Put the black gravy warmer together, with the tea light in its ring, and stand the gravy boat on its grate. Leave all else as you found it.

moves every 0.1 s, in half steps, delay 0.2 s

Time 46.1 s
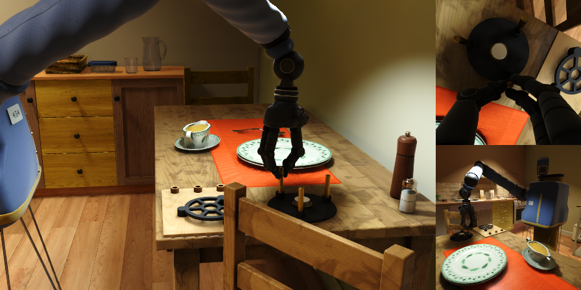C517 R540606548496599488411491456000t500488676i515514679m485505676e483480474

R496508502e504508501
R497508500
R499496501
hold
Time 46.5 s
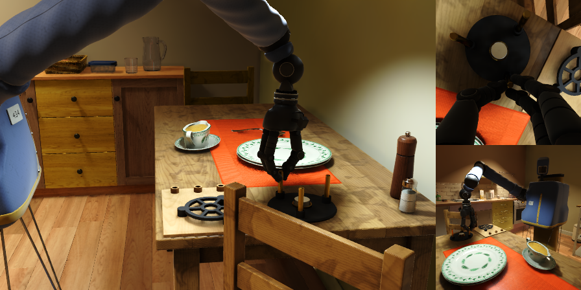C517 R539608548496599488411491456000t500488676i515514679m485505676e483481474

hold
R497498500
hold
hold
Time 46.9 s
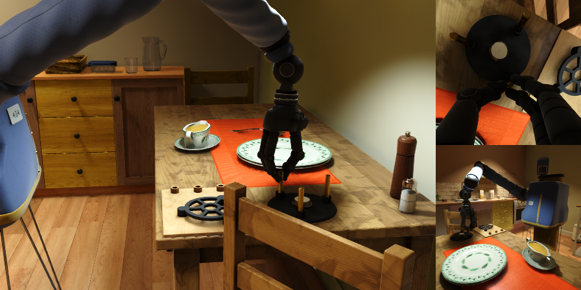C517 R540608548496599488411491456000t500488677i515513678m485505676e483481474

hold
R499498501t500503499i500495499
Rt500499500i500501500
Rt500498500i500502500m500502500
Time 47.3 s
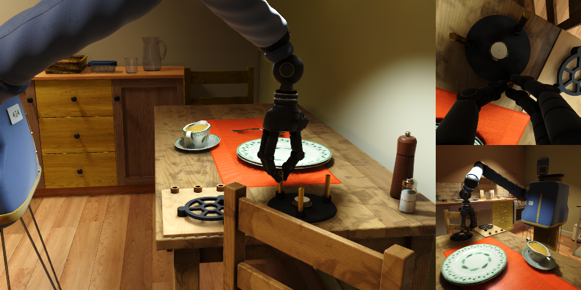C517 R539608548496599488411491456000t500488677i515513678m485505676e483481474

Rt500497500i500503500m500504500
Rt500496500i500503500m500505500
Rt500494500i500505500m500509501
Rt500496500i500502499m500509501
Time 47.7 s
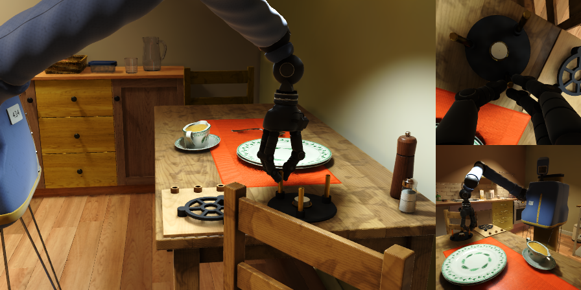C517 R540608548496599488411491456005t500485677i515517679m485508676e483481474

Ri500500499m500507501
Rm500504501
Rt500499500i500500499m500503501
R497486500t500497500i500503500m500505501
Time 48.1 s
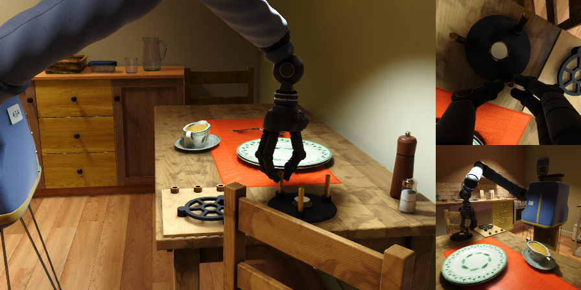C517 R540608548496599488411491456014t500481677i515518678m485516677e483481474

R497470500t500497500
R499450501501498499500
R497436503503494500500
R489438498503492500500
R477456490503492500500t500499500
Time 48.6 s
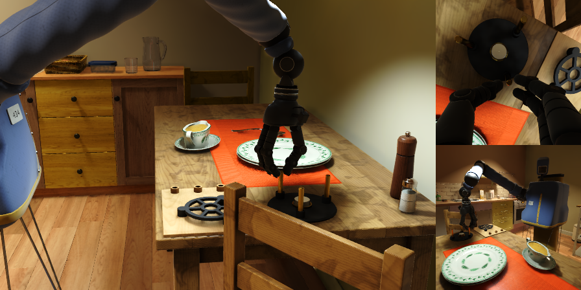C517 R540601548496599489411491455020t500478677i515521678m485521678e481476472

R458480475504490498500t500491500i500509500m500509500
R438502461504488498500t500483500i500517500m500517500e476494428
R422514452506486500500t500476500i500524500m500524500e474500415
R414518449506486500500t500474500i500527500m500527500e472506408
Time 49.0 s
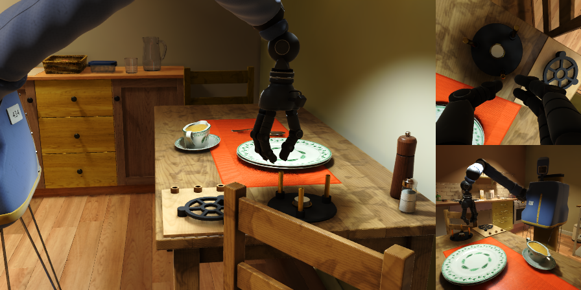C517 R534594544498600491415493449029t500473677i515525678m485525678e476473462

R411518447506486500500t500473500i500528500m500528500e469512405
R408520447506486500500t500472500i500528500m500528500e467516405
R408520447506484500500t500476500i500524500m500527500e465518407
R411518447506484500500t500484499i500518499m500518499e464520408
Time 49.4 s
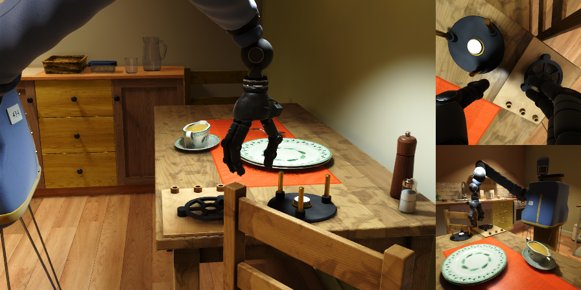C517 R519598535499600495419496441084t500446677i515553678m485552679e471473448

R422526455506488500500t500490499
R437538465504490501500e492556428
R461542478501494501500e509564451
R482540490t500499500e514550475
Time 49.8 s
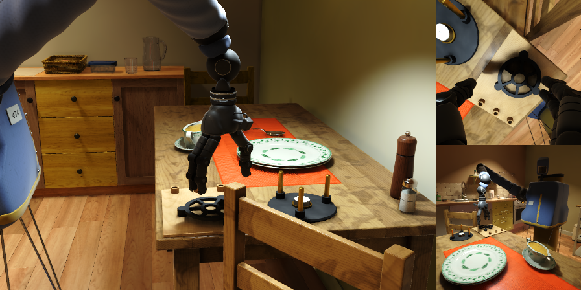C517 R499604523501600500427501432135t500421677i515578678m485578678e463480426

R493524499
hold
hold
hold
